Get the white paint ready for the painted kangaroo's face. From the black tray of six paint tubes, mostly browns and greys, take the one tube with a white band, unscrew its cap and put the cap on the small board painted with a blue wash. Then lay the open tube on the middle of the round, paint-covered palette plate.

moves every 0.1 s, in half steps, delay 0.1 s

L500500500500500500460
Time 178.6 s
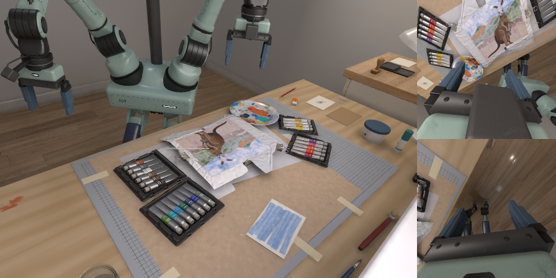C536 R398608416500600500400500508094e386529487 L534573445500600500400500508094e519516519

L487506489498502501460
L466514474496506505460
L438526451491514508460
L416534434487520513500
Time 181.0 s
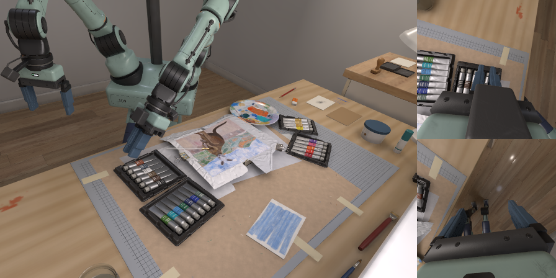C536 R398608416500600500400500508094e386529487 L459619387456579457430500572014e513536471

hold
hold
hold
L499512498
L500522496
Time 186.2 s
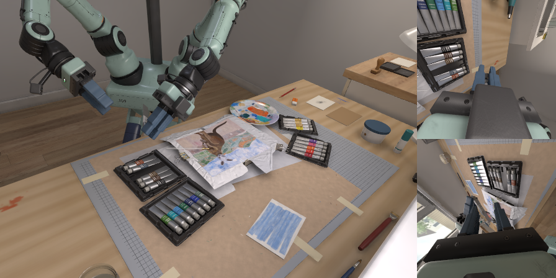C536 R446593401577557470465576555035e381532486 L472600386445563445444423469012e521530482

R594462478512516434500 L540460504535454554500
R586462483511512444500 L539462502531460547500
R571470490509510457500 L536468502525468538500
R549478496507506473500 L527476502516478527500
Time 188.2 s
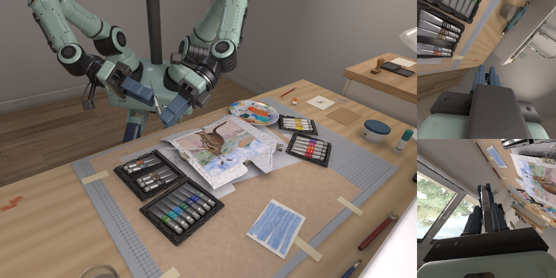C536 R473582398591521464508577563026e380541476 L481591386441554440492423437012e523526489

hold
R500500500500500500497
hold
R500500500500500500497
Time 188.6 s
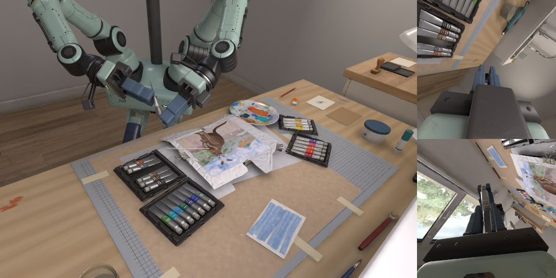C536 R473582398591521464508577563020e380541476 L481591386441554440492423437012e523526489

hold
R500500500500500500497
hold
R500500500500500500497
hold
hold
L500500500500500500520
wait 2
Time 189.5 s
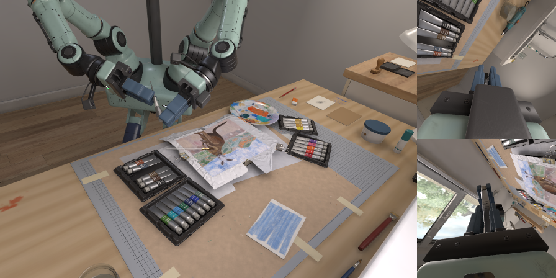C536 R473582398591521464508577563018e380541476 L481591386441554440492423437029e523526489

hold
R501502502492498502500 L498500501494504506500
R501506506479494503500 L499500503480512514500
R501512513465490507500 L500500504464522522500
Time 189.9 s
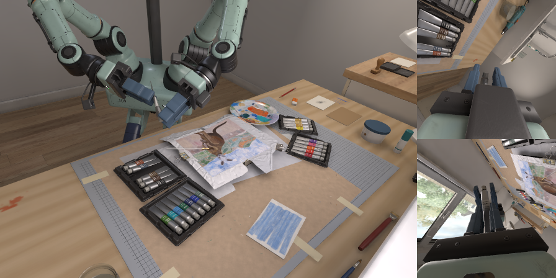C536 R473582399591520464507578562018e380541476 L481591387440553440493421439032e523527489

R500516516454488509500 L500498504451528527500
R502516515447486509500 L500496504442532528500
R501520513442484509500 L502494503435536528500
R500524512441482510500 L503494505428540524500
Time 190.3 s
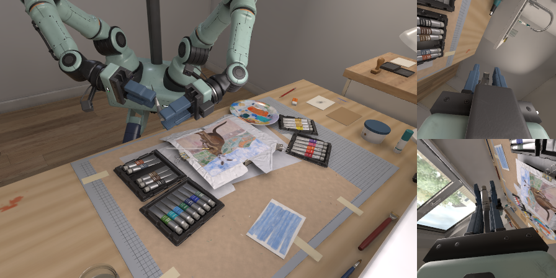C536 R474585401593515466499592539018e377544475 L481591388423525441498407463032e528532485

R500524512436482510500 L502494508424544520500
R499524510433480512500 L502494511418546515500
R498526508430480512500 L502494515415546509500
R498524504428480513500 L500494516410548503500
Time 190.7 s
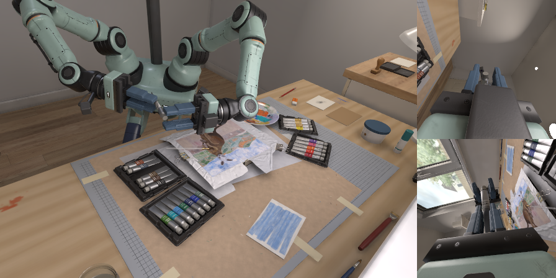C536 R474589403595510471490600501018e374551472 L481590389409492459505400508032e536547474

R499526503428480513500 L501496518409546496500
R499522498427480514500 L501498518407546488500
R498524497427478514500 L504500519408542483500
R496520493427478514500 L504500519408538476500
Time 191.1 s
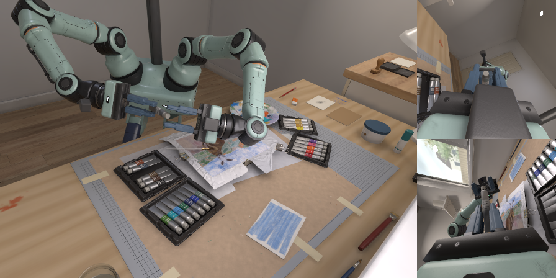C536 R473593403598506480485590458018e373558468 L482589392402482494511418556032e537564463

R498518492428480513500 L505500516408534471500
R499514491430480512500 L505500516409530466500
R501512490432480511500 L505502516412524462500
R500510488433480512500 L506502513417518459500
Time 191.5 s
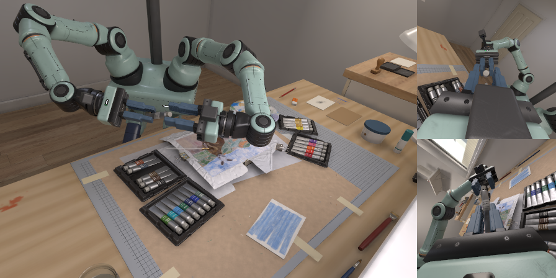C536 R473596402599507489487563423018e374563465 L483589395402503519515456589032e531572457

R499508487436482510500 L506502513421514459500
R501504486439484511500 L506502510428508457500
R502502487442484509500 L506504510432504457500
R503500489447486509500 L507504508438500458494
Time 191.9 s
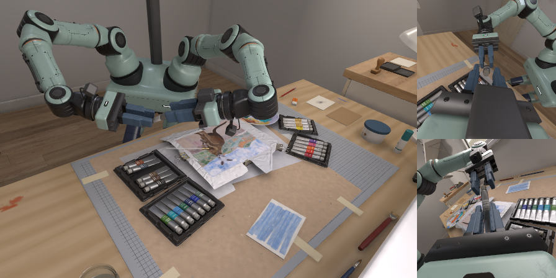C536 R473598400599511497494528404018e377567462 L483590397408536517517496599032e529562459

R501500490453486507500 L507502508444496461500
R502500492464490506500 L506502506456496470500
hold
R501498497492498502500
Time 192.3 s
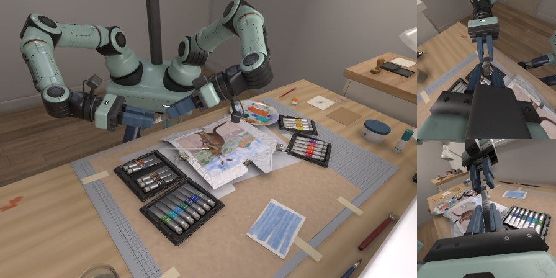C536 R473598398599515501501502400018e380568460 L484590398418557501518524595026e529545470

hold
hold
hold
hold
L500500500
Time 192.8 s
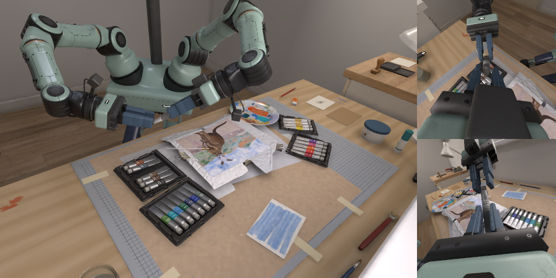C536 R473597398599516501501500400018e380568460 L485591398419558500518525595026e529543472

hold
hold
hold
L502502499499500498474
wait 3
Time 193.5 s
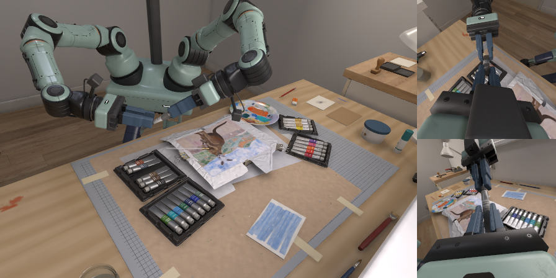C536 R473597398599516501501500400018e380568460 L485591398419559499518526595012e529543472

L500500500507496500500
L500500500538472501500
L500500500573448501500
L500500500599428501500
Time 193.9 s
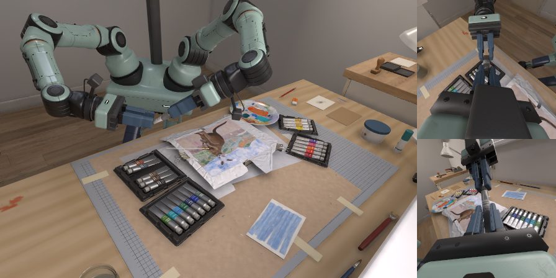C536 R473598398599516501501500400018e380568460 L485591398419559499510515598012e528543472

L500500500609422502500
L500500500612420500500
L501500502612420500500
L501500502612420500500
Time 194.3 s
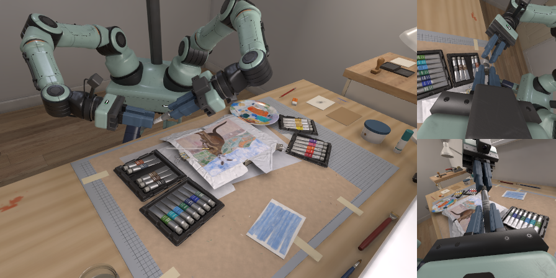C536 R473598398599516501501500400018e380568460 L485591398419559499466454582012e526542471

L501500502612418500500
L500500500613418502500
L500500500613418502500
L500500500613420502500
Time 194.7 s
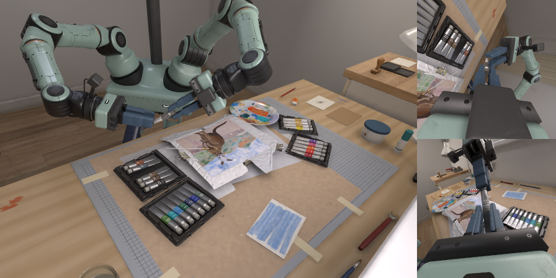C536 R473597398599516501501500400018e380568460 L485591398419559499442420515012e524541471

L500498500613420502500
L500498500613420502500
L498498501612420500500
L500500500610420501500
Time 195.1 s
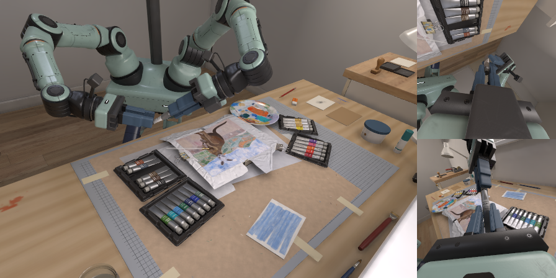C536 R473597398599516501501500400018e380568460 L485591398419559499454437438012e522540471

R500502500 L500500500610418501500
L500500500611418503500
L500498500613418502500
L500498500613420502500
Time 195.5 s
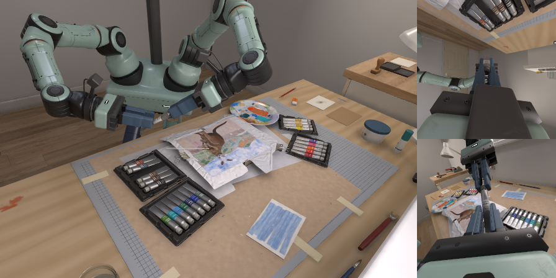C536 R473597398599516501501500400018e380568460 L485591398419559499496493400012e520539470

L500498500613418502500
L500500500610418501500
L500500500610418501500
L500498500611420503500
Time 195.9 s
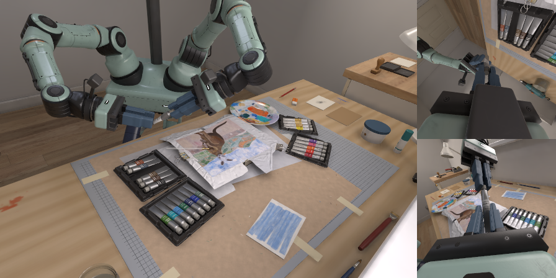C536 R473598398599516501501500400018e380568460 L485591398419559499540554426012e518539470

L502498499606424502510
L502500499575446501509
L502500499539470500500
hold
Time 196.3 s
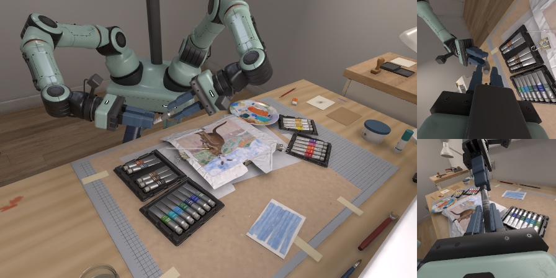C536 R473598398599516501501500400018e380568460 L485590398419559499558580485021e516539469

L500500500497502499500
L500500500467526499500
L500500500432550499500
L500500500407566500500
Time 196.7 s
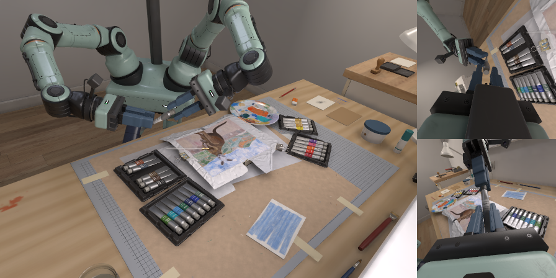C536 R473598398599516501501500400018e380568460 L485591398419559500557578476021e516539469

L500500500398574501500
L500500500397576499500e505502501
L500500500394576498500
L500500500394576498500
